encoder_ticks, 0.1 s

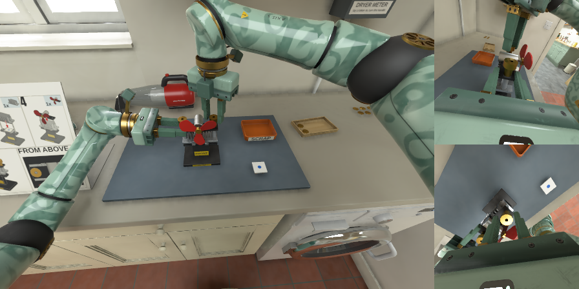R joints 109 11 -87 77 -122 120 58, 517 -26 1090, 0 0 -100, -54 -84 0, 31. L joints 46 27 -27 89 -92 84 -86, 519 63 1053, -1 -99 -14, -100 1 1, 32. Torso joints 320. Base. Head -5 46. Camera 154 -6 1357, 69 -6 -72, -8 -100 0
3283,2177,1055,2918,661,3415,2704,31,2573,2353,1742,3065,1004,2999,1068,32,320,0,0,2048,1996,2570

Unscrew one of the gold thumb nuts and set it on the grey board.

3262,2175,1087,2917,615,3452,3033,31,2573,2353,1743,3067,1004,2999,1071,0,319,0,0,2048,1996,2570
